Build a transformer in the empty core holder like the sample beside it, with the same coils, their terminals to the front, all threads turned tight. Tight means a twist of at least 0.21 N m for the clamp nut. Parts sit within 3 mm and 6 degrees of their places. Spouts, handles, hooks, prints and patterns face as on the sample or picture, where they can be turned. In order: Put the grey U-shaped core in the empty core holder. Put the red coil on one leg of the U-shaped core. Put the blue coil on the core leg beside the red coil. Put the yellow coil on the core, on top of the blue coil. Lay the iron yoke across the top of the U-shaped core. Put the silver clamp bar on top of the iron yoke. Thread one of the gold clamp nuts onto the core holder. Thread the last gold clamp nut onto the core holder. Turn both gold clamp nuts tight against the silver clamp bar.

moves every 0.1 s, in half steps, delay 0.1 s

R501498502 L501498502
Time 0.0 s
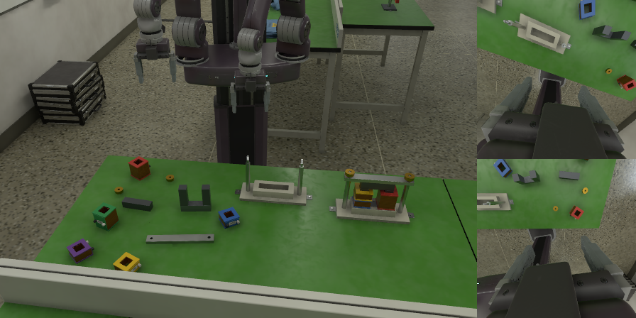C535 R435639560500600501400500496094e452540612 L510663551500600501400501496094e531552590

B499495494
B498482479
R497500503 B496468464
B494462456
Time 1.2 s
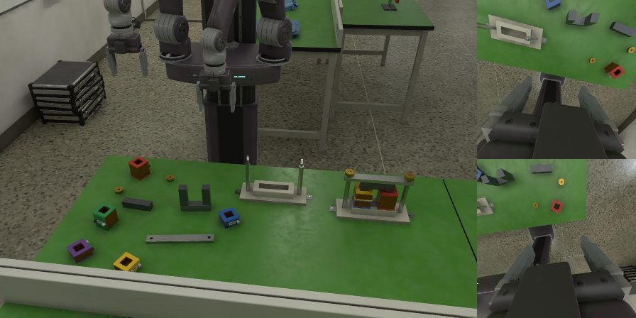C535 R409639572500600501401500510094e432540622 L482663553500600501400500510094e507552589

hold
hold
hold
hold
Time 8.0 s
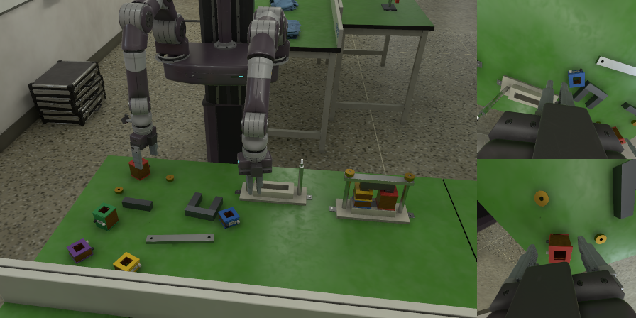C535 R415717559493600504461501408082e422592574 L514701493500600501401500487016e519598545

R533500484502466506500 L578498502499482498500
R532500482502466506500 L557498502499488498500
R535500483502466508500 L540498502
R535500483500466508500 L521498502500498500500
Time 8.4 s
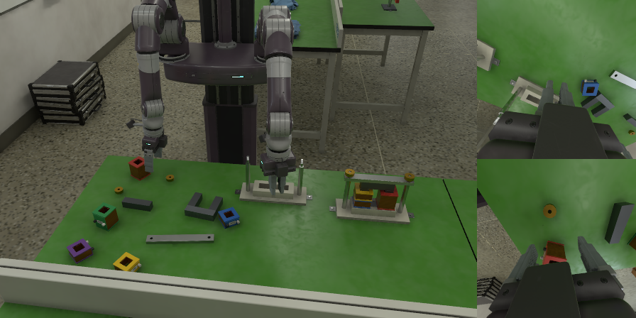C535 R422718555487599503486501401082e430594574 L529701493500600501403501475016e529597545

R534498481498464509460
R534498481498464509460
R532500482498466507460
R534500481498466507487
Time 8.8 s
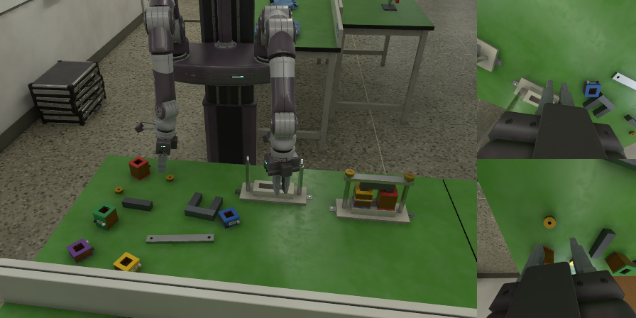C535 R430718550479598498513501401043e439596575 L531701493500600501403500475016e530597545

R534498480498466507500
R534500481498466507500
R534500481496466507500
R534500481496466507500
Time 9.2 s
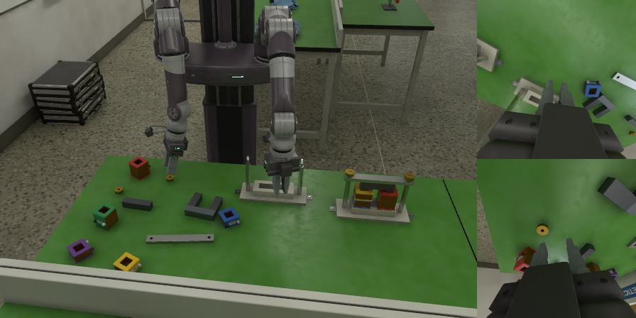C535 R437718546475596491539501408039e446597576 L531701493500600501403500475016e530597545

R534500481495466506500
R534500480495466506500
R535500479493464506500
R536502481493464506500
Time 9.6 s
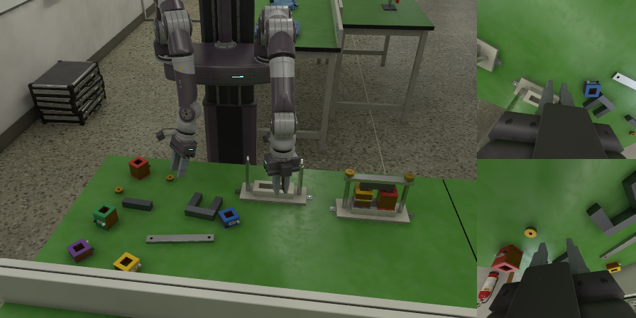C535 R445718540474595481561501421039e452600578 L531701493500600501403500475016e530597545

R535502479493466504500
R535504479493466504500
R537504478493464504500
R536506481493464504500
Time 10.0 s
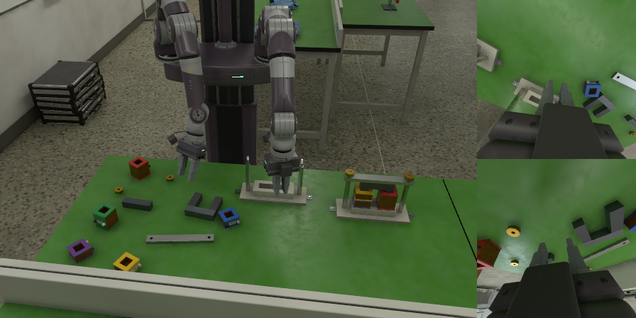C535 R453719535476592470580501440039e456603581 L531701493500600501403500475016e530597545

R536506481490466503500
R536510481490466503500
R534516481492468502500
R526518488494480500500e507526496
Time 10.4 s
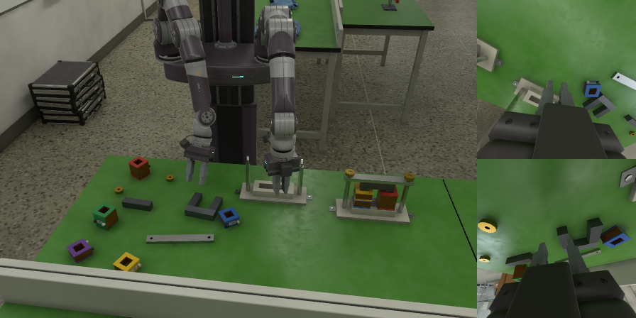C535 R461722531483590459593501463039e458608584 L531701493500600501403500475016e530597545

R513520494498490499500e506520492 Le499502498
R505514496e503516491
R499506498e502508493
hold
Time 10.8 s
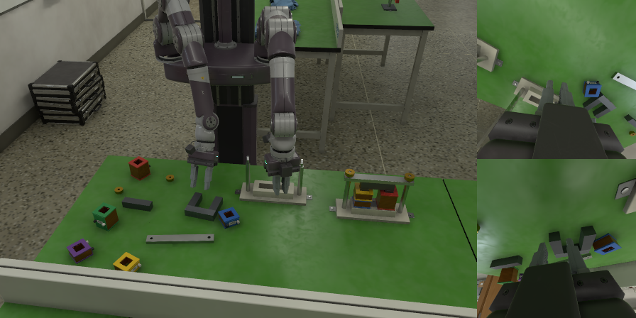C535 R464726529486589456596500470039e459612583 L531701493500600501403500475016e530597545

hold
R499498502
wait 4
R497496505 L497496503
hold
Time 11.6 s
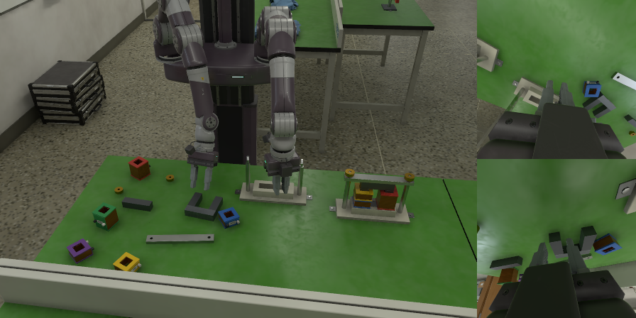C535 R464726529486589456595500470039e459612582 L531701493500600501403500475016e530597545

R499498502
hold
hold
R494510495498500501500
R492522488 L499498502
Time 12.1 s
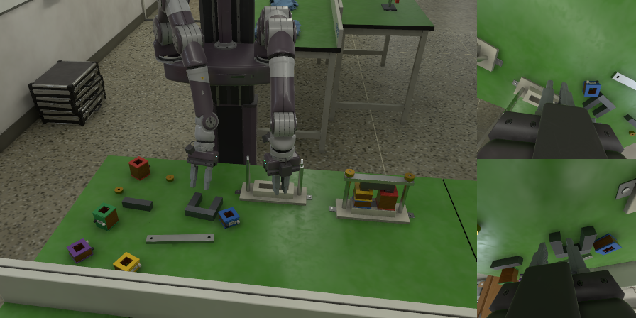C535 R464726529486589456595500470039e459612583 L531701493500600501403500475016e530597545

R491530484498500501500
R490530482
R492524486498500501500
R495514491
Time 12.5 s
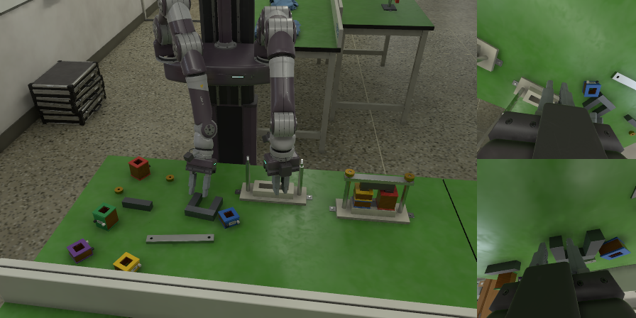C535 R462732525486588456595501470039e458619580 L531701493500600501403500475016e530597545

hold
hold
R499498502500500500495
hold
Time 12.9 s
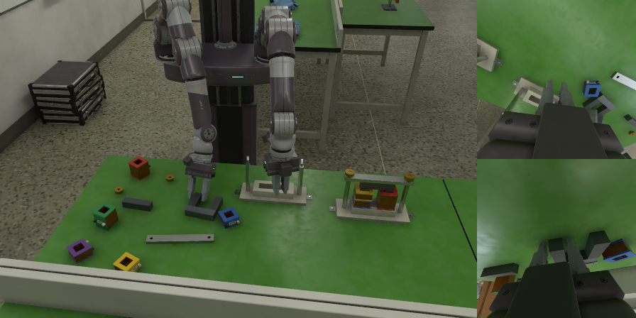C535 R462734524485588455595501470039e458621579 L531701493500600501403500475016e530597545

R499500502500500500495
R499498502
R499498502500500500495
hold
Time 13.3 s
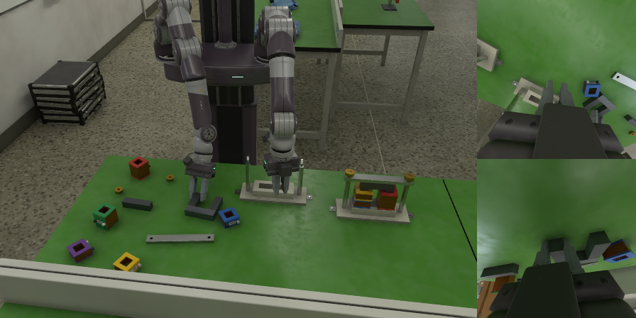C535 R461734524485588455595501470030e458621579 L531701493500600501403500475016e530597545

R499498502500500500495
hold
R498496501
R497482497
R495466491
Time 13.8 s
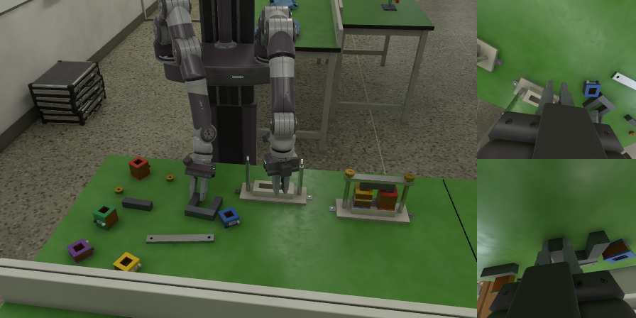C535 R461734524486588456596501470026e458621579 L531701493500600501403500475016e530597545

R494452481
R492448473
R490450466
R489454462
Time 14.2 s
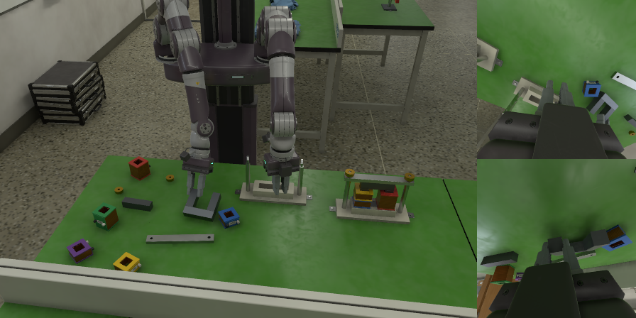C535 R460725520485589456596501470026e457614577 L531701493500600501403500475016e530597545

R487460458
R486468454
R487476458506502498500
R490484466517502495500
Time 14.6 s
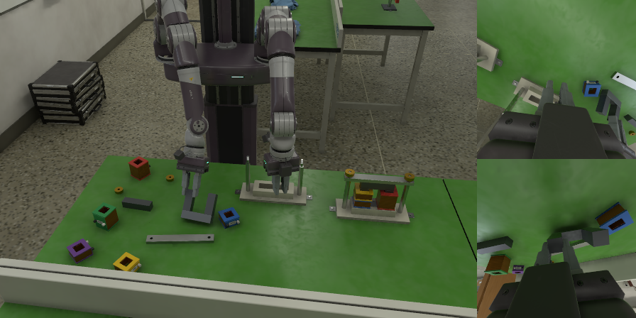C535 R457719511486589457596501471026e455608571 L531701493500600501403500475016e530597545

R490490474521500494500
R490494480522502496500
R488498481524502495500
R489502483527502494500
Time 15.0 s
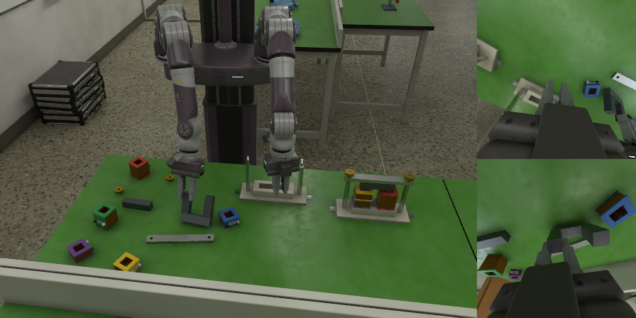C535 R456717505490596473595501470026e454602556 L531701493500600501403500475016e530597545

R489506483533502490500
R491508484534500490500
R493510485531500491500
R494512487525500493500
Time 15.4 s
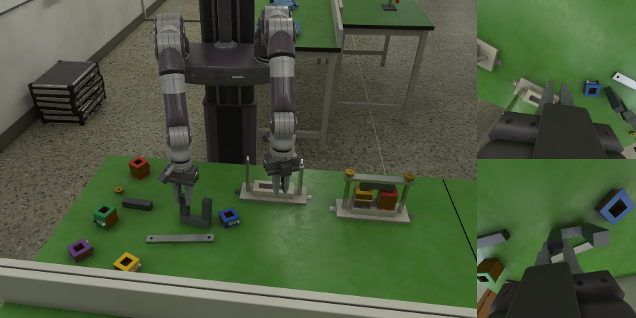C535 R454717500498600497595501470026e449609552 L531701493500600501403500475016e530597545

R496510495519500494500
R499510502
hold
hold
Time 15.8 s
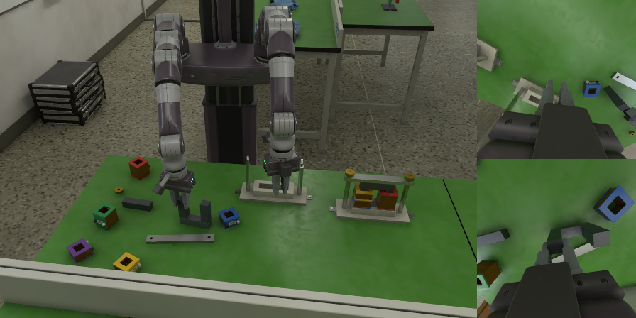C535 R453717497502600508595500470026e446621551 L531701493500600501403500475016e530597545

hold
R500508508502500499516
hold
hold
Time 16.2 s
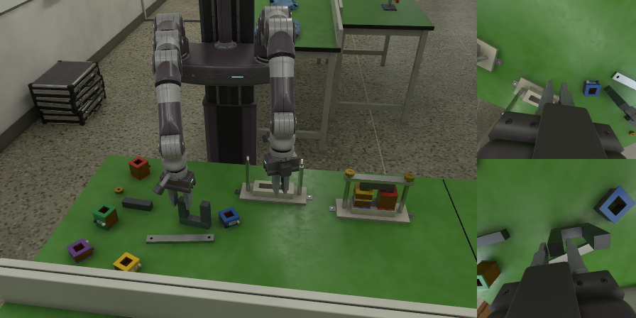C535 R454718498502600508595500470042e446621551 L531701493500600501403500475016e530597545

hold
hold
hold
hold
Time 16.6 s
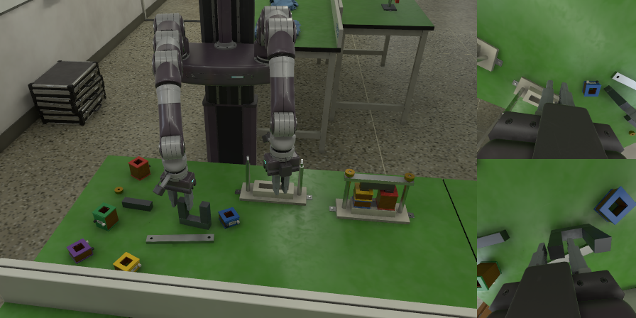C535 R454718498502600508595500470042e446622551 L531701493500600501403500475016e530597545

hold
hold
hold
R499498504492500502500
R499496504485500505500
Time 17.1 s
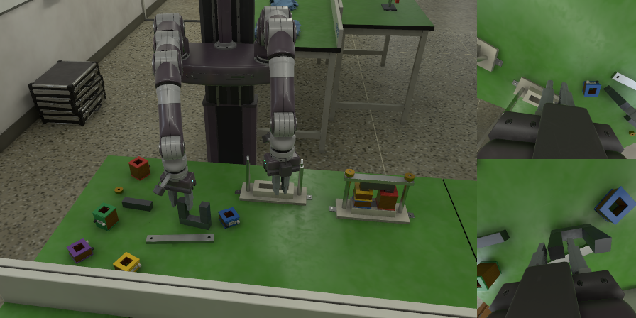C535 R454719498502600508595501470042e446622551 L531701493500600501403500475016e530597545

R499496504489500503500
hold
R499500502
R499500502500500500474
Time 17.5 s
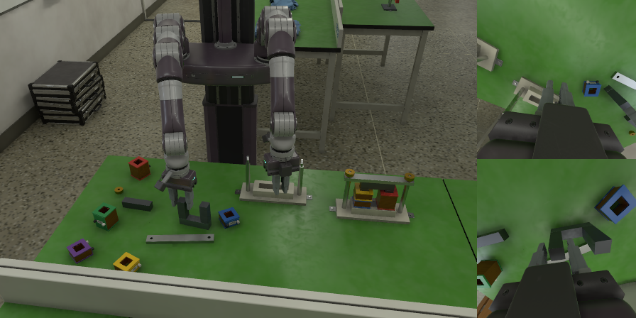C535 R454718499500600501595500470042e447616551 L531701493500600501403500475016e530597545

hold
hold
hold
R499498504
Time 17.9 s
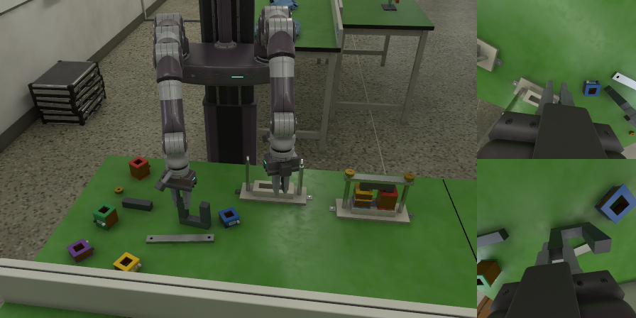C535 R454718498500600501595500470026e447616551 L531701493500600501403500475016e530597545

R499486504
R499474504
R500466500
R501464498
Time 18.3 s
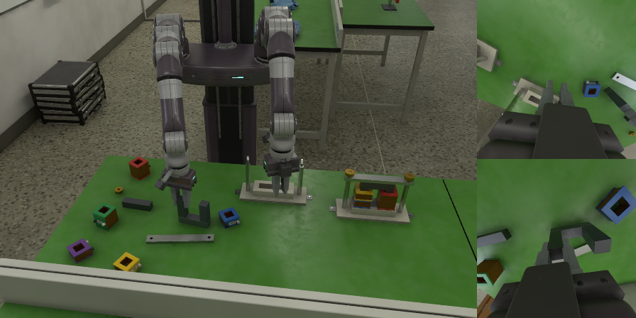C535 R453717499498600502595502470026e447614551 L531701492500600501403501475016e530597545

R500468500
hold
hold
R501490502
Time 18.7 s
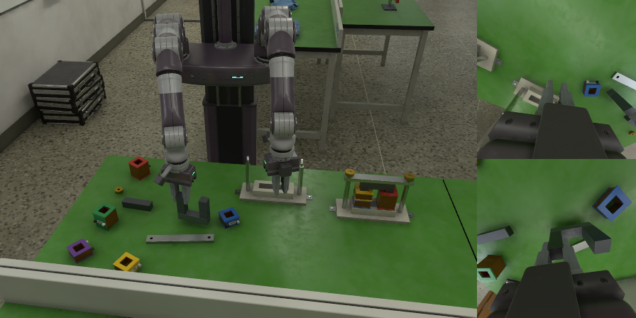C535 R453713499498600502595502470026e447611551 L531701493500600501403500475016e530597545

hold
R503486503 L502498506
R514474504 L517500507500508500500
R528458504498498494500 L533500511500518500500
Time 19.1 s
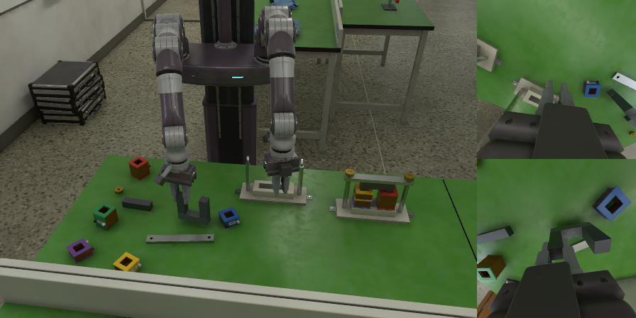C535 R454713499498600502595502470026e447610551 L532701493500600501403501476016e530597545

R557448508498496494500 L542502515500526500500
R580446518497496497500 L544504516500532500500
R595446526499496498500 L546504515499536498500
R598446529499494496500 L546502513499538498500
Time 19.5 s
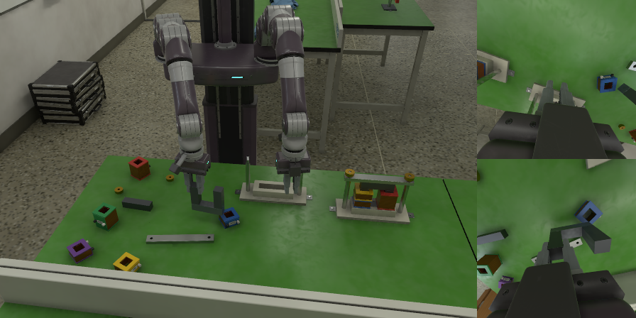C535 R468703501499600501596501472026e454603553 L541702495500600501400500497016e535596546

R596446534499494496500 L543502512500536500500
R592446543499494496500 L542502515500536500500
R590448550499494496500 L542502515499536498500
R587448553499494496500 L544502514499536498500
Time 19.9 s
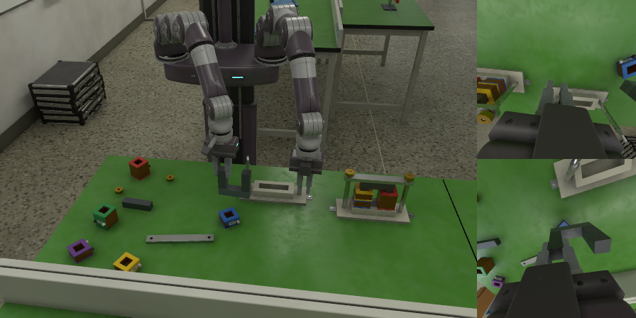C535 R488694509499600500597501477026e466595559 L551704497500600501403500525016e541596546

R587448560499494496500 L544502514499536498500
R584452565501494496500 L544502514500536500500
R581458570501494496500 L544502514502538499500
R575472569499496496500 L542502515499538498500
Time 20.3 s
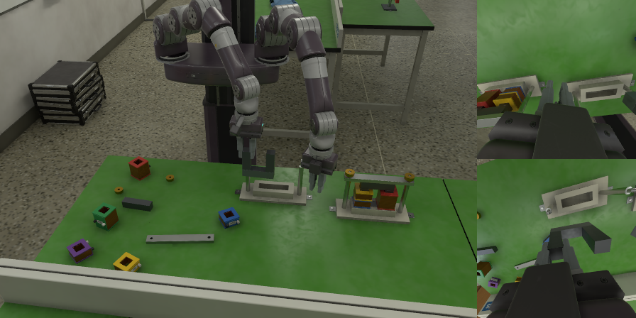C535 R507685521499600501598501481026e476587568 L561705500500600501414499551016e547597547

R559516557499496496500 L542502515499536498500
R538560543501494496500 L542502515499534498500
R518576524 L538502509500528500500
R505568511499496496500 L532502509500518500500
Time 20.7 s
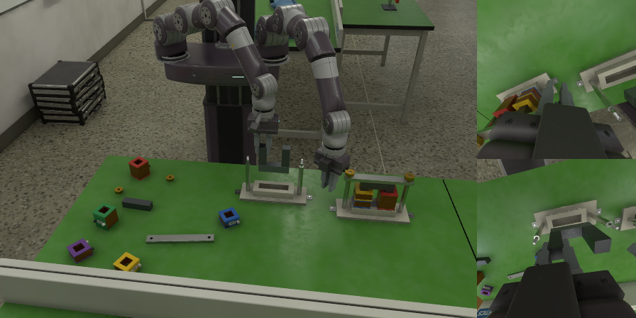C535 R519693532500600501599500485026e484589573 L570706503500600501431500572016e553598549

R499548504 L517500507499508498500
R499530502
R499512502
R497506505
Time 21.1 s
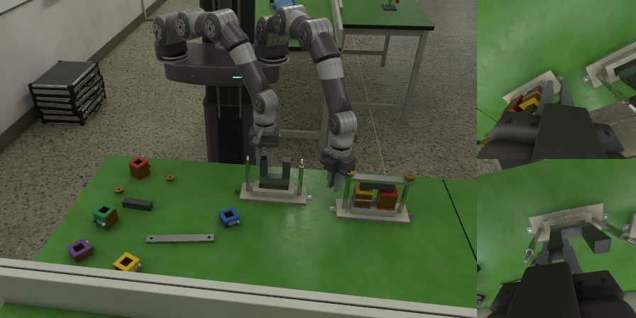C535 R519704532500600500599500486026e487598571 L574706503501600501435500576016e556599549

R499500502
hold
R500492500
hold
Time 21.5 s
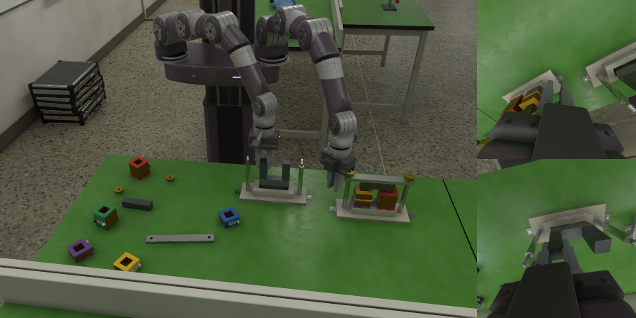C535 R519706533500600500599500486026e487600571 L574706503501600501435500576016e556599549

hold
hold
R499490504501500496500
hold
L497496505
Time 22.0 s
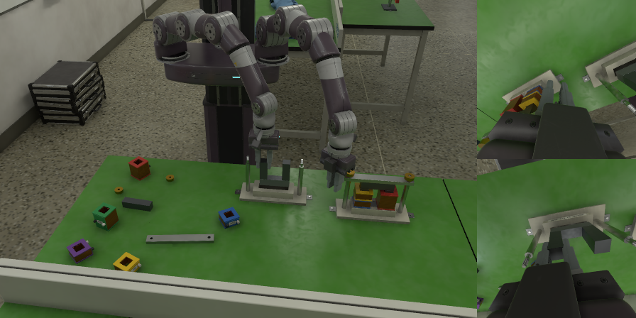C535 R519706533500600501599500486026e487600571 L574706503501600501435500576016e556599549

hold
hold
hold
R498492499
R495496497497502497500
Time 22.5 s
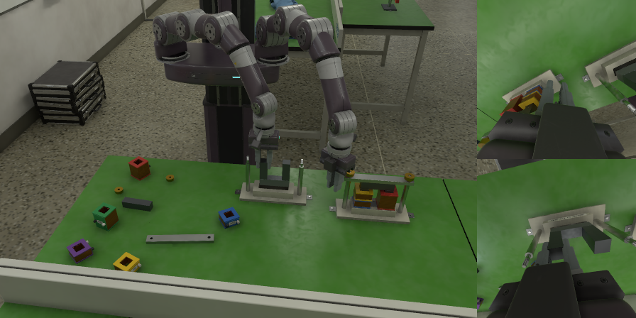C535 R519706533500600501599500486026e487600571 L574706503501600501435500576016e556599549

R496498499
R499498502
R499498504
R499498502
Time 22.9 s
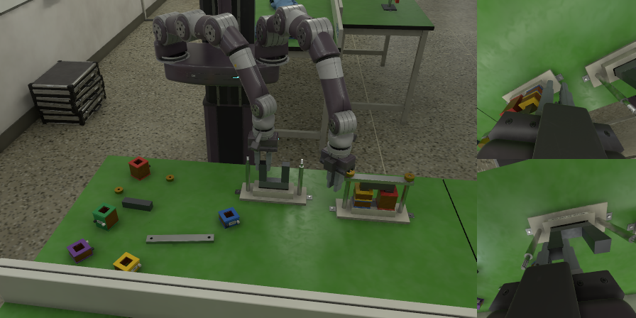C535 R519708532500600500599500485026e487601571 L574706503501600501435500576016e556599549

R499498502
R501500502
R501506502
R499512502
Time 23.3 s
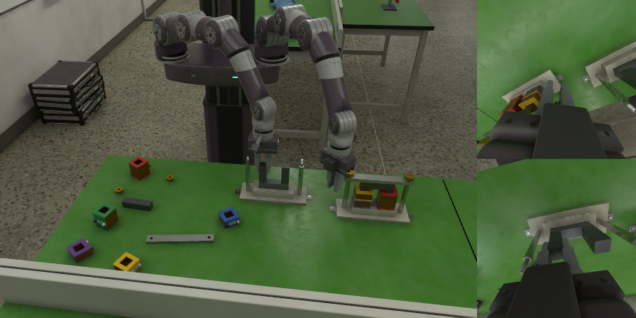C535 R519710532500600500599500485026e487602570 L574706503501600501435500576016e556599549

R499514502
R499510502
R499504502
R501498502
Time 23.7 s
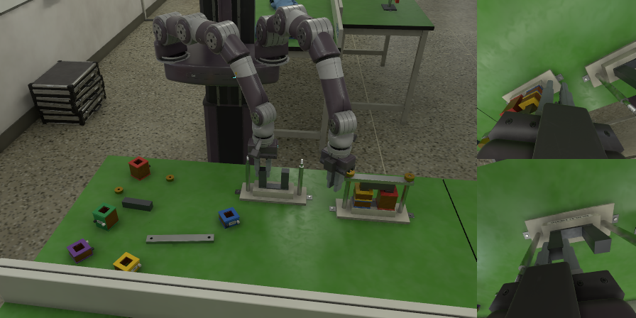C535 R519715532500600500599500485026e487606570 L574706503501600501435500576016e556599549

hold
hold
R499492502
hold
R499498502500500500513
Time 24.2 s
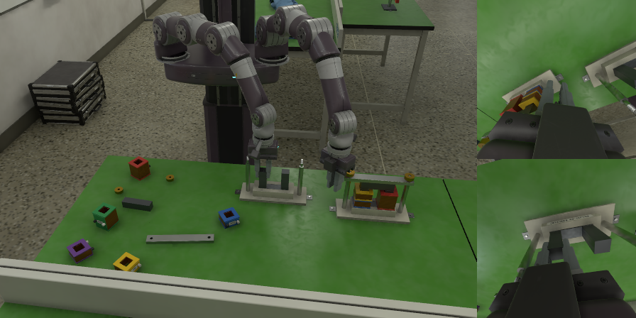C535 R519715532500600500599500485026e487607570 L574706503501600501435500576016e556599549

hold
hold
hold
R497498503
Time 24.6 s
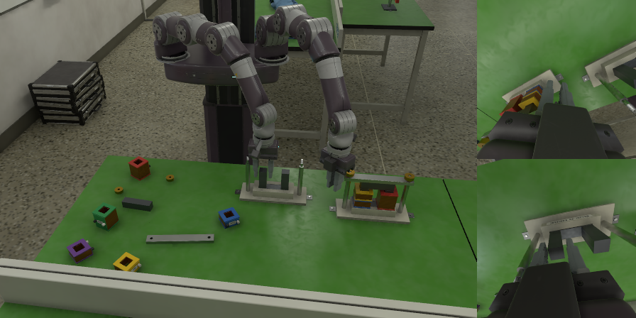C535 R519715532500600500599500485039e488608570 L574706504501600501435500576016e556599549

R497480503
R497456503
R495428504500508500500
R491412505500518500500 L495496504
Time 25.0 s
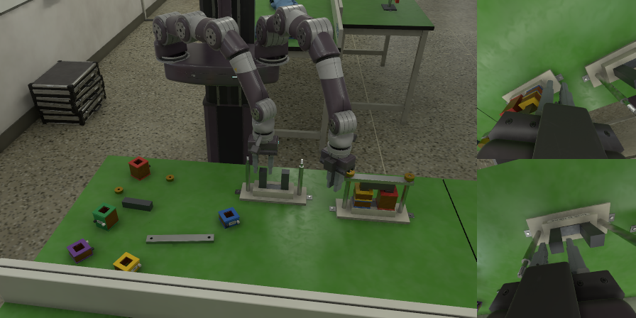C535 R519709532500600500599500485039e487604570 L574706503501600501435500576016e556599549

R481410508500526500500 L478500502
R472420511501534502500 L454504499500502500500
R458428513502538501500 L426506497500506500500
R446436516502536501500 L407508497500508500500
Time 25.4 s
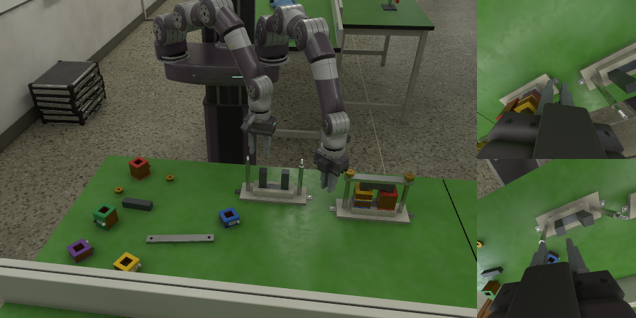C535 R515691533500600499593500464039e483587573 L567707503501600501436500577016e553599549

R437450519500536500500 L397510498500510500500
R429462521500538500500 L391512497501510502500
R423474523502538501500 L388512496499510502500
R420486524502536501500 L390512495498512501540
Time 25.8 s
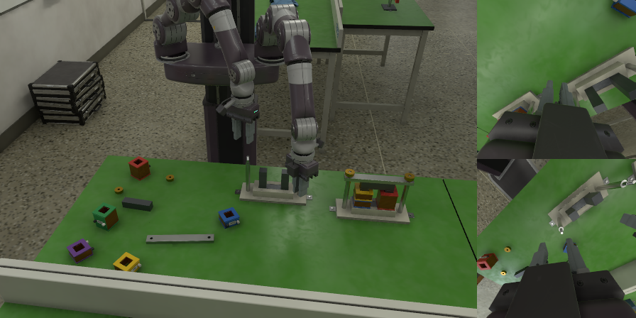C535 R501681537501600499579499439039e475573576 L544710502501600501442499581016e540599546

R420496524501536502500 L391514497500512500540
R420504524501538502540 L391514497501510502540
R420510524501538502540 L390516495501510502528
R420514524501536502540 L390518495499510502500
